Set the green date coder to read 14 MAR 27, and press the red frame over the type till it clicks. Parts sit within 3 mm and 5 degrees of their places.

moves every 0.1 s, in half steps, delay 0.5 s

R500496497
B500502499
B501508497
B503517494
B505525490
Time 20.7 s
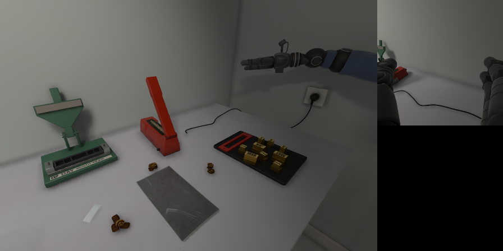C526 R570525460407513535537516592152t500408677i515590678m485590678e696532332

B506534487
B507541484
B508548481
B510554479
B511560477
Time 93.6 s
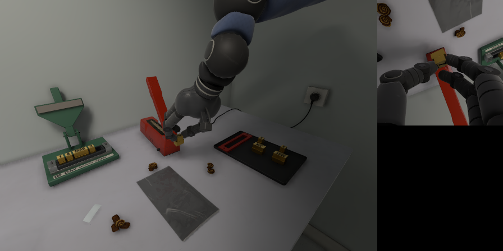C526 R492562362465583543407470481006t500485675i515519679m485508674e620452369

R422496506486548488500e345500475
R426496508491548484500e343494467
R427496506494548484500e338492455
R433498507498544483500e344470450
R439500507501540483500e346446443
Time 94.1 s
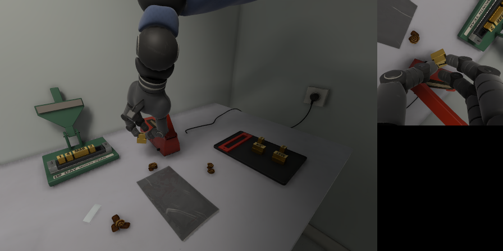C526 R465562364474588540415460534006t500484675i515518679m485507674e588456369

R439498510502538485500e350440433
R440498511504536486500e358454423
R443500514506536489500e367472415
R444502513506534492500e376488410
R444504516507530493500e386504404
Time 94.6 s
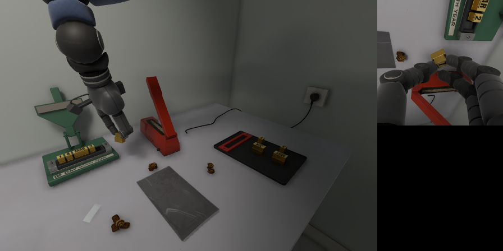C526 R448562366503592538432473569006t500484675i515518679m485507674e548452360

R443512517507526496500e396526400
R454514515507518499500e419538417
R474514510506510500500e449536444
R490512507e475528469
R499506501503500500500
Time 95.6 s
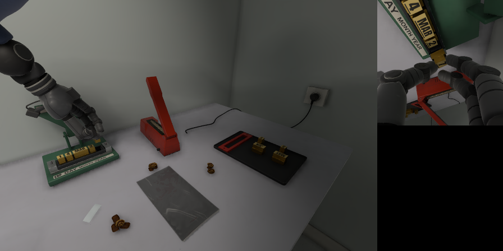C526 R424567373531588536467474591006t500484675i515518679m485507674e495447323

R504496499
hold
hold
hold
R502500496500504500500
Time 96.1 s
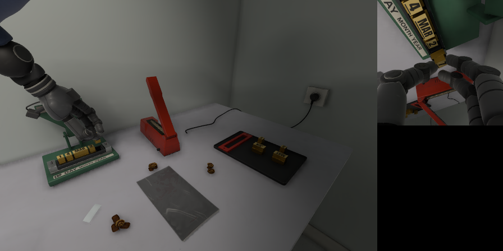C526 R424567373531588537466474590006t500484676i515518678m485507674e495447323

R500504494499506501500
R500510494497506500500
R500512497499506499500
R502514496
R502514496
R503512497
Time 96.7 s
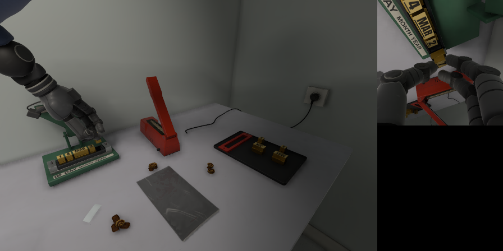C526 R425567373531588536467474591006t500484676i515518678m485507674e495447323

R502506496
R501500499
hold
hold
hold
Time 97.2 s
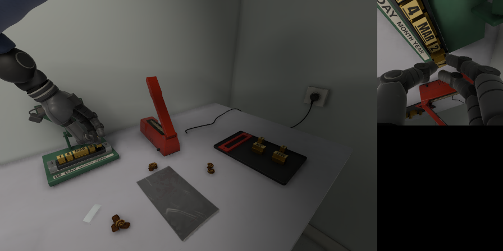C526 R425571373533588534471475592006t500484676i515518678m485507674e493452319

R502498496
R502500496499502501500
R502504496
R501506499
R503510497
R503510497e491514484
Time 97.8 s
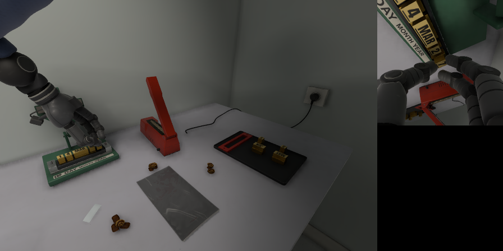C526 R424573373533588534471475592006t500484676i515518678m485507674e492453319

R503508497
R500504497501500501500
hold
hold
R503496497
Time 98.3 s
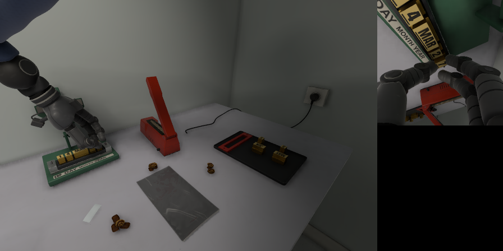C526 R424575373533589533472476593006t500484676i515518678m485507674e492455318

hold
Rt500507497i500487495
Rt500502499i500496499
Rt500499500i500501500m500501500
Rt500498500i500502500m500502500
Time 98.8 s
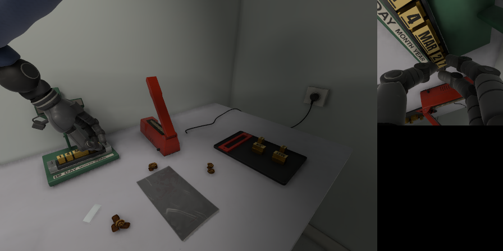C526 R424577373532589534472475593006t500484676i515518678m485507674e492455317

Rt500497500i500503500m500504500
Rt500496500i500503500m500505501
Ri500503500
Ri500501499m500506501
Rt500499500i500499499m500508502
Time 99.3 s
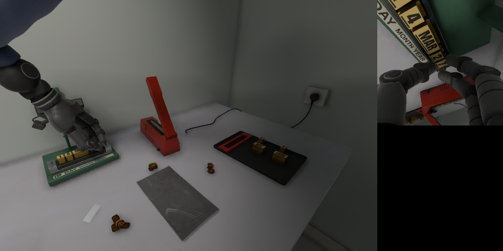C526 R424577373532589534472475593008t500483676i515519679m485507674e492455318

R503490497t500499500m500508502
R503480497m500506502
R510466499
R518456500m500502501
R534452505e525454539
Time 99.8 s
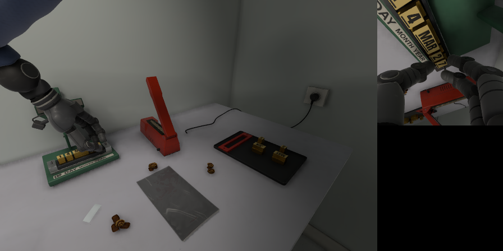C526 R424577373532589534472475593017t500478676i515522678m485513675e492455318

R545458505
R542468505
R532480503
R517490501
hold
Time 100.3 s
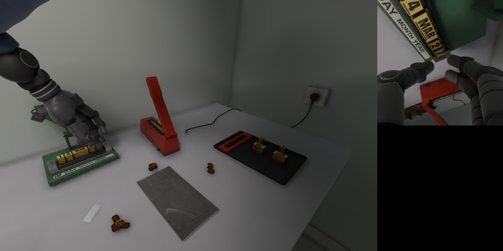C526 R427570373532589534472475593021t500478676i515522678m485520678e495450322

R500496497
hold
Rt500499501i500500501m500501501
Rt500490504i500510503m500511503
Rt500470507i500530506m500531506
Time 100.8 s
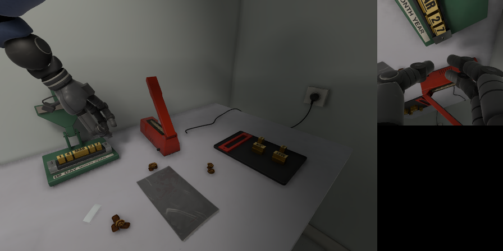C526 R434564374532589534472475593021t500478676i515522678m485521678e503440332

Rt500449504i500554503m500555503
Rt500445498i500557498m500557498
Rt500460495i500539495m500539495
Rt500478494i500522494m500522494
Rt500488496i500509497m500509497
hold
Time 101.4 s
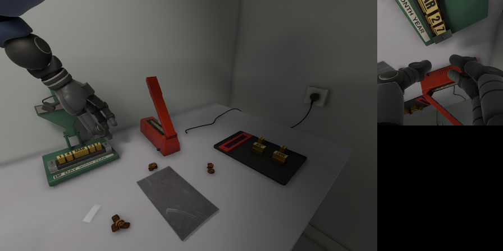C526 R434564374532589533472475593041t500468680i515531681m485531681e503440332

R502496496t500502499i500497499m500497499
R505488493t500512500i500488500m500488500
R510480491500498500500t500512500
R525476480497492503500t500511500i500489500m500489500
R541478468496486504500t500508500i500489500m500489500
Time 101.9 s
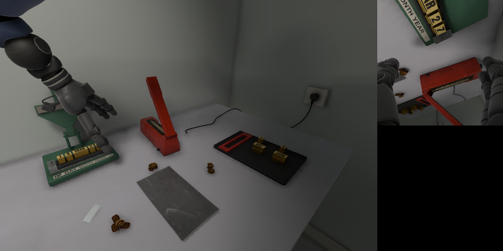C526 R434564374532589534472475593152t500411678i515588679m485589679e503440332

R554480467495480510500t500507500i500489500m500489500e591488577
R557484470495476512500t500506500i500489500m500489500
R559490473495474515500t500506500i500489500m500489500
R561492475498470518500t500507500i500489500m500489500
R569494478500466524500t500508500i500489500m500489500
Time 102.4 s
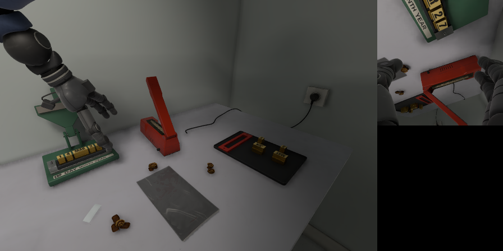C526 R437561372531589534470475592135t500420677i515577678m485578679e507437336

R572496481500464527500t500508500i500489500m500489500
R574498484503466527500t500509499i500489499m500489499
R573500488506468527500t500509500i500488495m500488495e656504548
R574502490510470526500t500509499i500488489m500488489e657506536
R578502491510470523500t500509500i500488484m500487484e660512531
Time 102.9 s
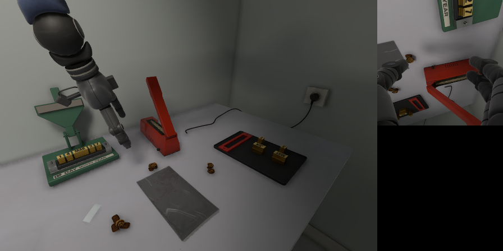C526 R451558365512592537453473584108t500431677i515561678m485561678e534430355

R584502494513472520500t500509499i500496493m500496493e666518520
R596502502514474509500t500512491i500497492m500497492e655516511
R612508507513478496500t500512487e636508501
R615508514512484489500t500511486i500500499m500500499e615496496
R618512520509490486500t500506497i500497498m500497498e604494495
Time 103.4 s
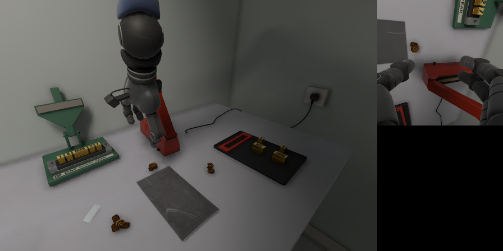C526 R469558362478589541438455565077t500443677i515543674m485543674e573428369

R615514528502496485500t500497504i500499499m500499499e595490492
R612514534495502483500t500499501i500499499m500499499
R605516542481508479500t500502496i500500499m500500499e584498486
R601520552469514477500t500505496i500497499m500497499e573498485
R590524558460518477500t500501496i500501500m500501500e549490488
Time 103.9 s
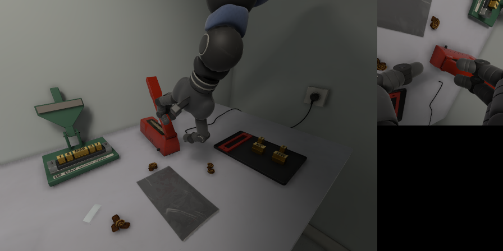C526 R495559364465583544428446544052t500461665i515536661m485536661e609429371

R583528562456520478500t500500497e524496494
R570534566458522481500i500502501m500502501e511520498
R560542567461524484500
R544548555472520490500e496556504
R525546539483514493500
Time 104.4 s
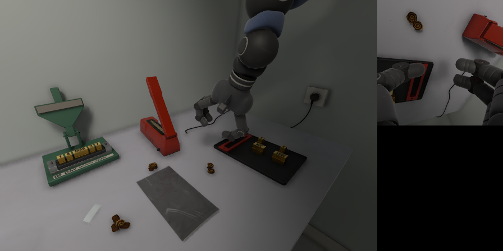C526 R525565373480591536422463551048t500464662i515534660m485534660e632427368

R514542522493508495500
R502530509499504499500
R499514501
R499502499
hold
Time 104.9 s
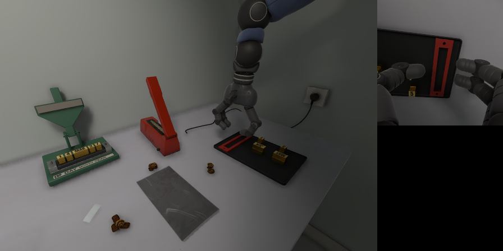C526 R543575389498600504431495572049t500464659i515535661m485535661e636432367

hold
hold
hold
hold
R497496497
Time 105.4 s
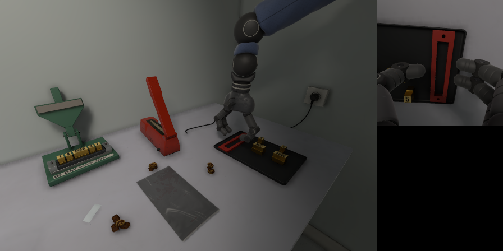C526 R545583393499600500434500575049t500464659i515535661m485535661e634438367

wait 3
R499504499499502499500
R499512501499504499500
R499520501
R499526499
R500526497e489516502
R503524494
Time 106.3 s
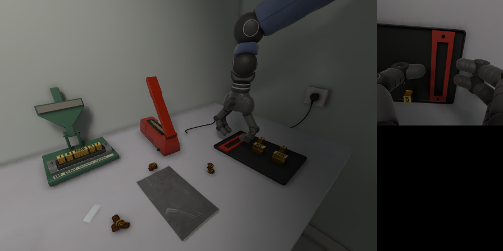C526 R545583393499600500434499575049t500464659i515535661m485535661e633438367

R506516489
R509506486
R514500482
R512498481
R509496483
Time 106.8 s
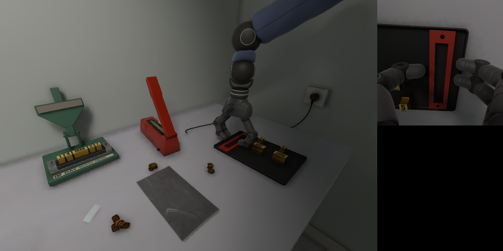C526 R545589393500600499435500576049t500464659i515535661m485535661e631441368

R505492490
R500486500
R496484504
R494484505
R494488503
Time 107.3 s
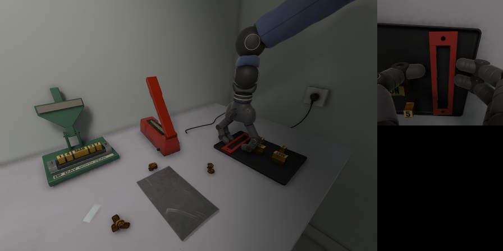C526 R547591390500600500435500576049t500464659i515535661m485535661e633442367

hold
R499496499
hold
hold
R499500496500496500500
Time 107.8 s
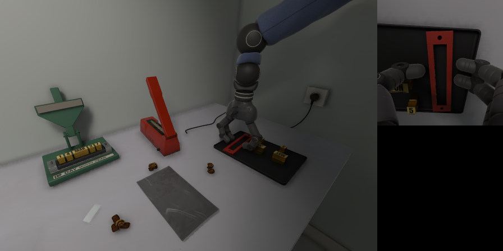C526 R547589390500600500435500576049t500464659i515535661m485535661e634441367

R497504494500492500500
R496510493501490499500
R496514493501488499500e484506503
R496512493e489504502
R499508496
hold
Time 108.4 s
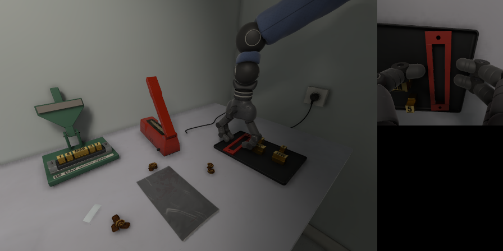C526 R547589390500600500433500575049t500464659i515535661m485535661e634441367

hold
Rt500504499i500496499m500496499
R500500497500500500500t500505499i500495499m500495499
hold
Rt500505500i500495500m500495500
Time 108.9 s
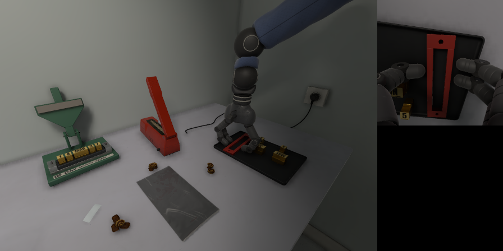C526 R546592389501600500429500570049t500464659i515535661m485535661e632442368

Rt500505500i500495500m500495500
Rt500501500i500500501m500499500
Rt500501499i500499500
R500498497t500503498i500497499m500498499
R500496497t500506497i500496498m500496498
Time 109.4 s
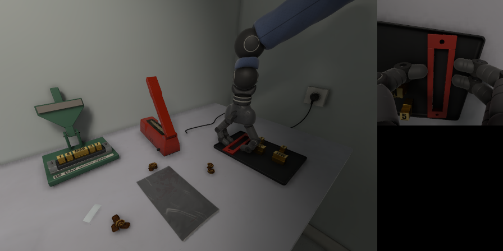C526 R546593389500600500429500570040t500468659i515531660m485531660e632442368

R499488496
R498476491501498501500i500495498m500495498
R494462476504498502500t500505499
R488452457507496502500i500496499m500496499
R474448435511494503500e514476498
R457450417518492508500e504480499
R441456408525488513500e496488501
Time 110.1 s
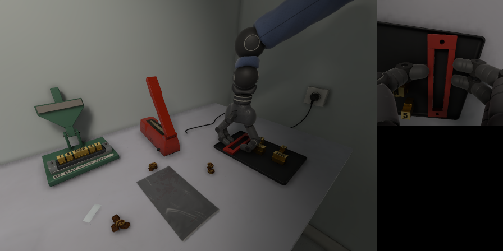C526 R546591389500600500429500570037t500470658i515530660m485530660e632442368

R430466404530486516500
R421470410533488519500
R414478413533490521500e453526510
R405480422530490524500e444532510
R400484428526490525500e447540510
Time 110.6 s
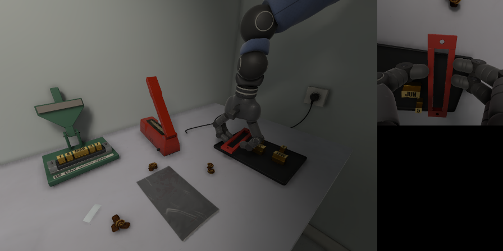C526 R540580374495599511425489566037t500470659i515530660m485530660e636436367

R396486435516490523500e443542503
R391486445509492519500e433534507
R385488453501494516500e426526505
R382490459497496511500e416522503
R380490468494496511500e419516497
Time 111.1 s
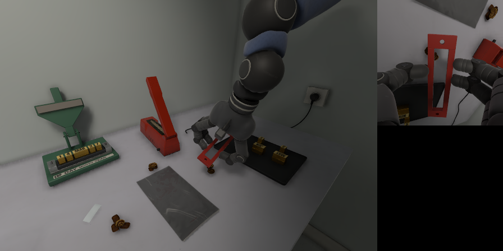C526 R517574353475590537424458550037t500470659i515530660m485530660e624440369

R380490474492498510500e419512497
R378492484490500507500e420514495
R376494491486504502500e410512490
R375494499481506493500e395500485
R374494506475506485500e381490478
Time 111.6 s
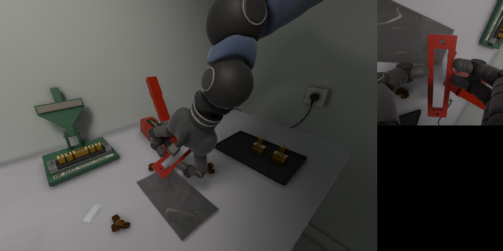C526 R487571341461583539429446544037t500470659i515530660m485530660e602448371

R375494516473508476500e371490471
R380496525473510473500e363496459
R391498531475512472500e365500452
R400498536479512473500e366502444
R412502537483512475500e373508437
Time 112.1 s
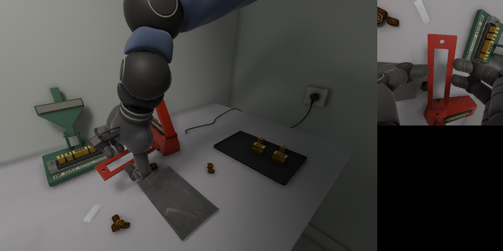C526 R454570339462588528430452553037t500470659i515529660m485530660e576450368

R422502539487512480500e383510433
R431506540490510482500e382504426
R440506544494508487500e388492424
R447510545496508493500e402504427
R463512536499506496500
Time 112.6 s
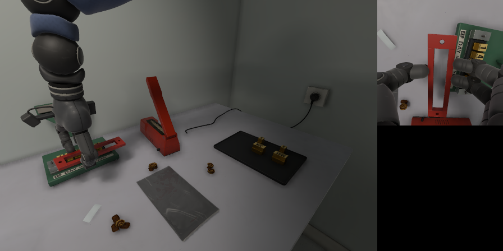C526 R426571346486599508428484568037t500470659i515529660m485530660e541448357

R480512523
R494508511
hold
hold
hold
